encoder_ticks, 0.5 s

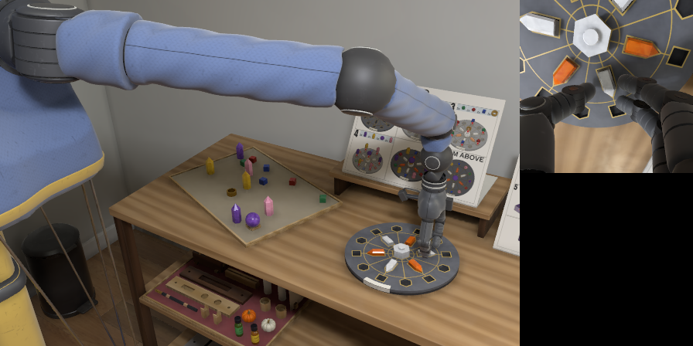R joints 78 59 -111 70 -59 4 88, 750 -682 50, 0 0 -100, 96 27 0, 27, tips 0 -26 177, 15 24 178, -15 24 178. Torso joints 903. Base. Camera -411 -1238 981, 62 62 -48, 68 -73 -7
2940,2721,785,2845,1379,2093,3047,27,0,-26,177,15,24,178,-15,24,178,903,0,0,2048

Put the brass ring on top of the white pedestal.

3001,2743,795,2993,1314,2045,3105,42,0,-33,177,15,32,178,-15,32,178,903,0,0,2048
